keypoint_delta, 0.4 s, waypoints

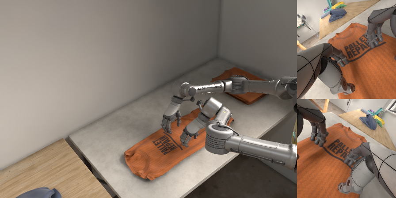R 50 1147 1248, 8 99 -11, -74 -1 -67, 59, tips 12 13 134, 25 88 135, 7 89 136, -11 89 131. L 126 1147 1151, -9 99 10, 83 2 56, 59, tips 12 -13 134, 25 -88 135, 6 -89 135, -12 -89 131. Base. Camera 1195, -5 60 80, 100 8 0

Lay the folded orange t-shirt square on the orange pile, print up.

R502526501504501504497500498t500500500i500500500m500500500r500500500 L502526501497500498504500503t500500500i500500500m501500500 B500500500
